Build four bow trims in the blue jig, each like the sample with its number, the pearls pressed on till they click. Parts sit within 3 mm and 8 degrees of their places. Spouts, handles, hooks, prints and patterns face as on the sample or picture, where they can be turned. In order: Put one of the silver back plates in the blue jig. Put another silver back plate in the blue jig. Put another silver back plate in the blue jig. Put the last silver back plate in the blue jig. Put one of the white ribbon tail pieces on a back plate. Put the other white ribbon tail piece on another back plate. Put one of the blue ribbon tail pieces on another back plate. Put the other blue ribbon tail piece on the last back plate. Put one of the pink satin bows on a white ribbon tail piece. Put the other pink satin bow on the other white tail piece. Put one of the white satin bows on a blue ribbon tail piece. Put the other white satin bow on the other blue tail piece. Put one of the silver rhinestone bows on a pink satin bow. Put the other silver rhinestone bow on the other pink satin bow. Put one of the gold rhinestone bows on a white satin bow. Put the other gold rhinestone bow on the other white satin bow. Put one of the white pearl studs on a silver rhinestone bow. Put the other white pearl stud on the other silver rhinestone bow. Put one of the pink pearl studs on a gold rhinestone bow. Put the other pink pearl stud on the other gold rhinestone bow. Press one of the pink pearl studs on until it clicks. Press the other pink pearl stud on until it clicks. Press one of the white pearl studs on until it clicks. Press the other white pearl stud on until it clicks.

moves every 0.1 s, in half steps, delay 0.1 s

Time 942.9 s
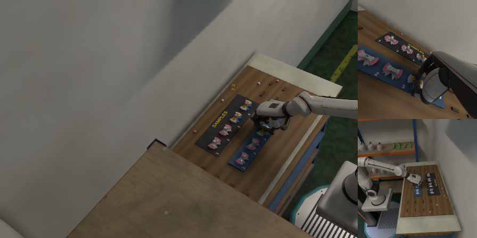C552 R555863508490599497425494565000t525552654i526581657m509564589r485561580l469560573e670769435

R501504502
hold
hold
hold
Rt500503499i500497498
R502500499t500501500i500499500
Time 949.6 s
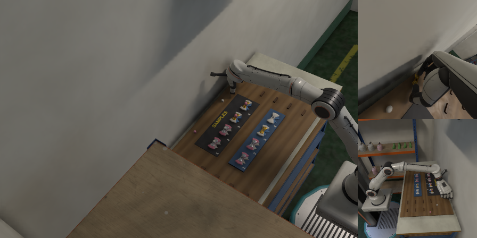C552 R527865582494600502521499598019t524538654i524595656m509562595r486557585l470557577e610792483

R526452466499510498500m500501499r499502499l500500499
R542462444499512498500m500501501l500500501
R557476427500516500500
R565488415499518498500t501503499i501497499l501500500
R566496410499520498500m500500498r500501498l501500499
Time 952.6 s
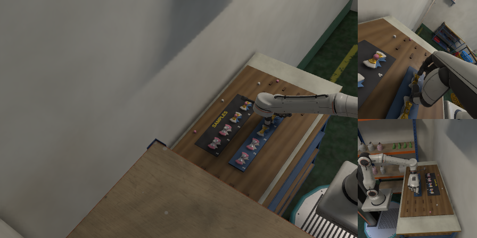C552 R570863524500600502565499576019t524538654i524595656m509562595r486560584l470558576e642769452

hold
hold
hold
R503500500t500501500i500499500
Rt501500500i500499500
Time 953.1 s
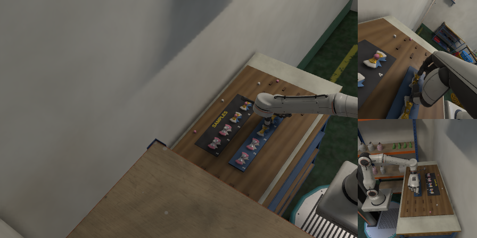C552 R570864524499600502565499576019t524538654i524595656m509562595r486560584l470558577e641769452

R502500499t500499500i500501500
Rt500498500i500502500
R500498500t499497500i499503500
R501496502t499496500i499504500m500500501r500500501l500500501
R503490500m500499505r500498504l500498503
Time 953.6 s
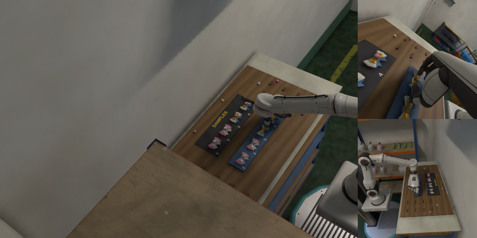C552 R570864524499600502565499576023t524536655i524597656m509562595r486560584l470558577e641769452

R503482500m500499508r500498506l500498505
R502476499m500500508r500498506l501498505
R502474499500502500500r500499504
R502482499r500500503l501500503
Rm500500501r500500502
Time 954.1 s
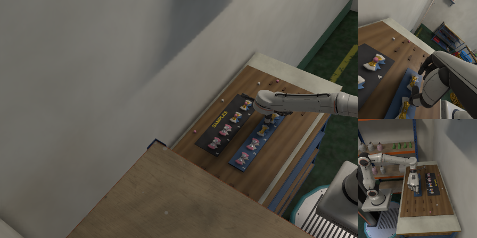C552 R570858524499600502566499575026t523533655i523600656m509562604r486557592l470555583e643769451

Rm500500501
R501500502
hold
hold
hold
R501498502
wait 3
R500490510t501507500i501494500
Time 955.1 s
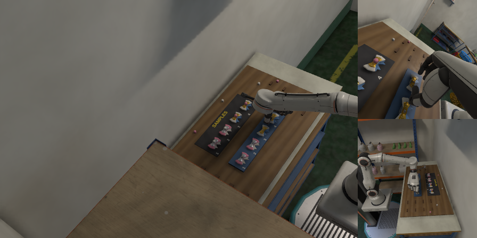C552 R570858524499600502566499575026t523533655i523600656m509562605r486557593l470556584e642769451

R498484523t501513500i501489500
R496484539t501506500i501495500
R492488556t500502499i500499499m500500499r500500499l500500499
R490494573t500496500i500498500m500500501r500500501l500500501
R489498587500502500500t500500501i500495500
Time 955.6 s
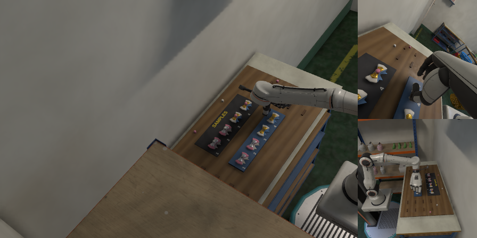C552 R568855534500600502566499575015t524541654i524593656m509562605r486557593l470556584e639770454

R486498597t500503501m500500501l500500501
R486498600500500500500t500505500
R486500602500500500500t500501499
R486500602501502502500t500502499i500497499m500500498r500500498l501500498
R486502600501502502500t500502500i500499500m499500500r499500500l501500500
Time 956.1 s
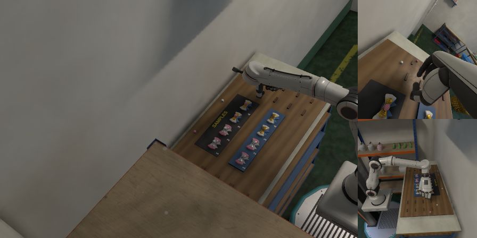C552 R564855561501600500567500574010t524543654i525588656m509562606r486557594l470555585e627777468

R485506595t500501499i500498499m500500499r500500499l500500499
R488518577t500501500i500500501m500500501r500500501l500500501
R491528559i500499500
R495534532t501503499i501497499m500500498r500500498l501500498
R499534511t500501501i500500499m500500501r499500500l501500500
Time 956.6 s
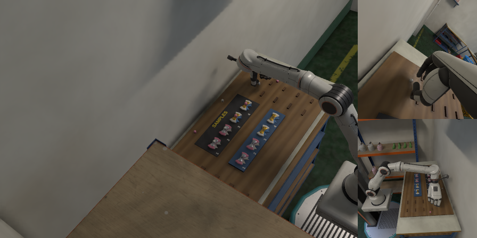C552 R560860582501600499567500574008t524545654i525587657m509561605r486557594l470555585e617788483

R498520501i500501500
R500506500501502502500r500500501l500500501
hold
R502498499500500500500
hold
hold
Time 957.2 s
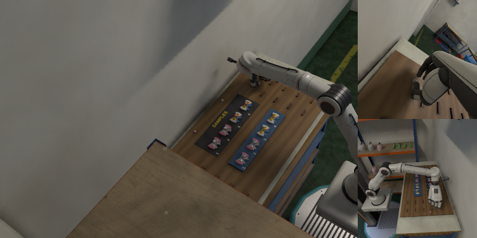C552 R560864583500600500568500573007t524546655i525588656m509561606r486557594l470555584e616789485

R503504497
R504508499
R504510499
R503508500
R502508499
R502510499
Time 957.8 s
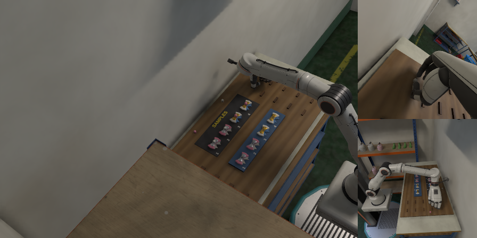C552 R561866583500600500568500573007t524546655i525588656m509561606r486557594l470555584e616789485

R502508499
R502504499
hold
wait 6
Rt500506499i500495500
hold
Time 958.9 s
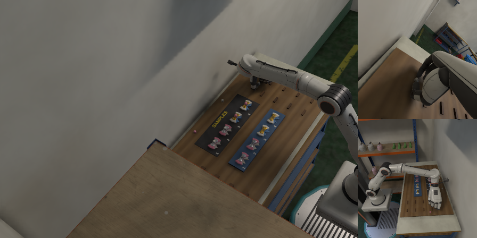C552 R561868583500600500568500573007t524546655i525588656m509561606r486557594l470555584e616789485

hold
Ri501495500
Rt500502500i501495500
hold
Rt500499499i500499499m500501499
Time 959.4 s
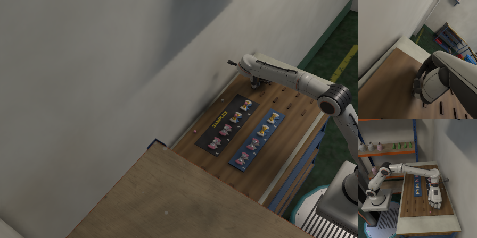C552 R561868583500600500568500573000t524552654i526581657m509561606r486557594l470555584e616789485

Rt500502498i500498498m500501497r500500497l500500498
Rt501504497i501496497m500499495r500500496l501501496
R502498499m500500495r500500496
R502494499t501505498i501495498m500500495r500500496l501501496
R502486499m500500495r500500496l501501497
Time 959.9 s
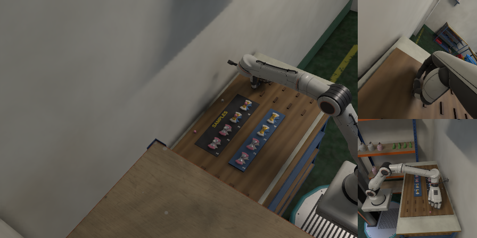C552 R561868583500600500568500573000t525552653i526580656m509561601r486557590l470556581e616789485

R502478499m500500496r500501496l501501497
R502472499m500500496r500501496l500501497
R499466493500496500500t500506498m500500496r500501496l500501497
R496454483500488500500m500500496r499501496l500501497
R489454462500480500500m500501496r499501496l500501497
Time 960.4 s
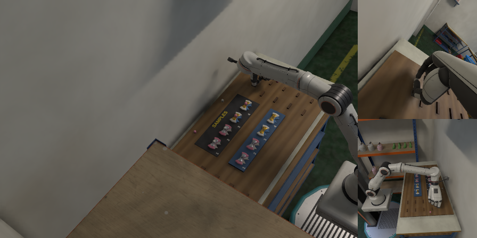C552 R561863583500600500567500574000t525552654i526580656m509562594r486558584l470558576e617788484

R484464436500472500500
R477478418500466500500t501505498m500502498r500502498l500501498
R474488412500464500500
R475496409500464500500
R476498411500464500500r499502499
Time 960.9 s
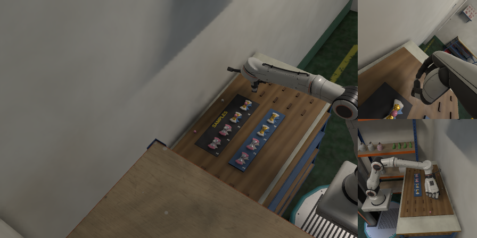C552 R555855565501600500544500590000t524552654i526580656m509564590r486560580l469560572e625778470

R476498408498464501500
R475498407498464501500
R475498409498464501500
R474498412498464501500
R474498412498464501500
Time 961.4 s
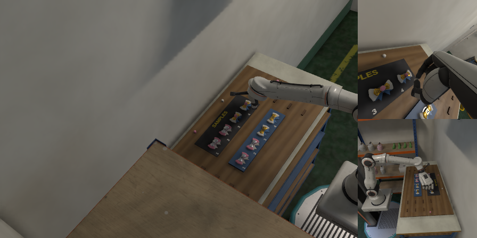C552 R548855540501600501511499599000t525552654i526580656m509564589r485561579l469560572e637771456

R475498409497464503500
R475498409496462501500
R475496409497462500500
R476498411498464501500
R476498411497464503500
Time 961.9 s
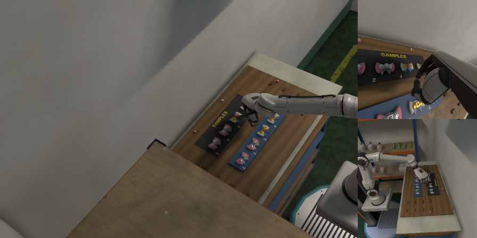C552 R541855516501600501475499597000t525552654i526580656m509564589r485561579l469560572e647768448

R476498411497464500500
R473498411497464500500
R473498411497464503500
R474500412497464503500
R477500418497466500500
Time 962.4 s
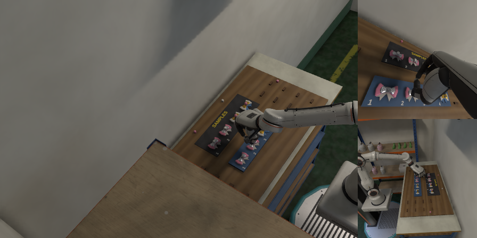C552 R533855491501600502444499583000t525552654i526580656m509564589r485561579l469560572e654767445

R477504425497470500500
R483514444496480501500
R490524466497488503500
R496522485
hold
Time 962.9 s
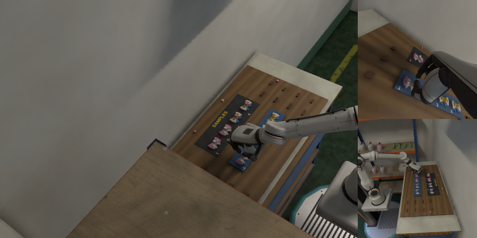C552 R528858473500600501426499567000t525552654i526580656m509564589r485561579l469560572e655767444

R501500502
hold
hold
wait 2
R503500503
hold
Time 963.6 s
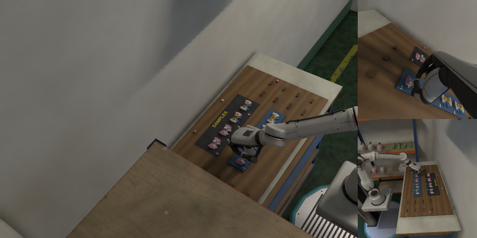C552 R528860473500600501426499567000t525552654i526580656m509564589r485561579l469560572e655767444

hold
R501498502
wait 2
R503500500
R506500501499500498500
R506504501
R503506500
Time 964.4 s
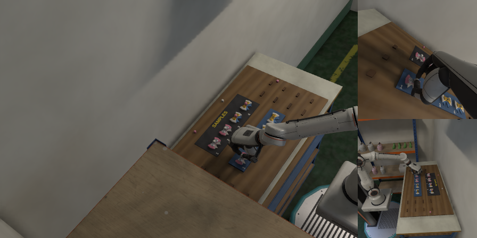C552 R528860473500600500426500567000t525552654i526580656m509564589r485561579l469560572e655767444

R502506499
R502504499
R501504502
R501504502
hold
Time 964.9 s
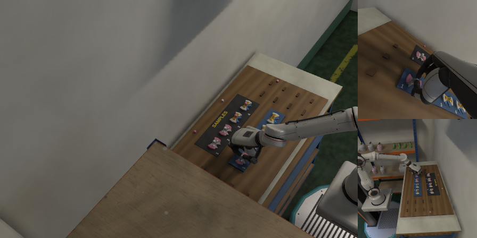C552 R528862473501600500426500567000t525552654i526580656m509564589r485561579l469560572e654767444

hold
hold
Rt501503499i500497499
R503498500t500500501i500499500
Rt500499500i500501500
R501498502t500498500i500502500
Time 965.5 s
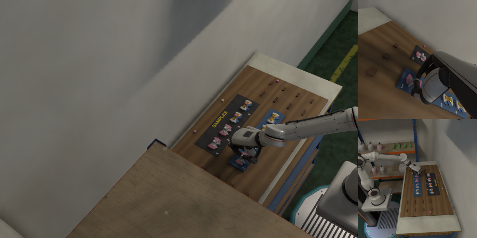C552 R528862473501600500426500567000t525552654i526580657m509564589r485561579l469560572e654767444

R501498502t500497500i500503500
R501494502t500497500i500503500
R501488502t500496500i499505500m500499506r500498505l501497503
R501484502m500499508l500498504
R501478502m500500508r500497510l501497508
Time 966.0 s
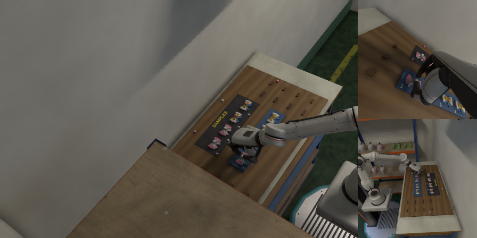C552 R528861473501600500426500567005t525548654i526585657m509564591r485561580l469559573e655767444

R501476504m500500508r500499506l501499504
R498480523500504500500m500499507r500500505l502497505
R494484543500510500500r500500503l501499504
R490490563500516500500m499500503r500500503l501500505
R488494577501522502500m499500502r500500503l500500502
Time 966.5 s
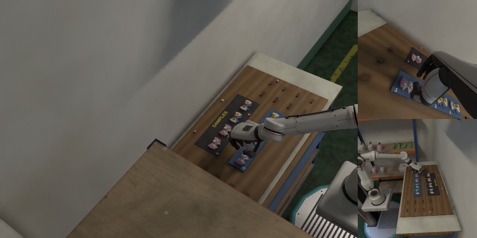C552 R528856478501600500429500570007t525546654i525587657m509562603r486558590l470555582e654767445

R486498590501526502500r500499502l500500502
R483498596501528502500m500500501r500499502
R483498602502530499500
R486498602503530500500
R484498601503530500500
